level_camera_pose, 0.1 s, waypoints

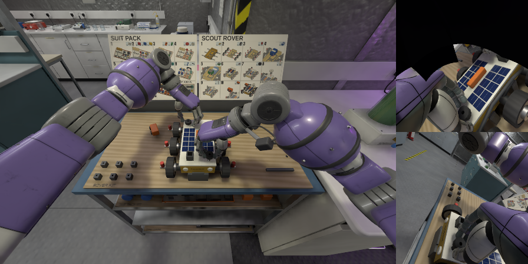R 36 352 262, -1 100 3, -97 -2 26, 17, tips 15 30 125, 24 63 125, 6 62 125, -10 43 56. L -38 362 428, 0 100 1, -94 -1 35, 35, tips 15 -22 125, 23 -72 125, 7 -72 126, -10 -40 66. Base. Head 0 45. Camera 1322, 0 70 71, 100 0 0
R509588315499600503403498526017t500500500i500500500m500500500r500500500 L491590357500600501406499535035t500500500i500500500m500500500r500500500 B500500500 E500500

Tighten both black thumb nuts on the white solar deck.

R509589316499600503403498526002t501516495i499495499m500490496 L491591357500600501406499535035m500499500 E502500
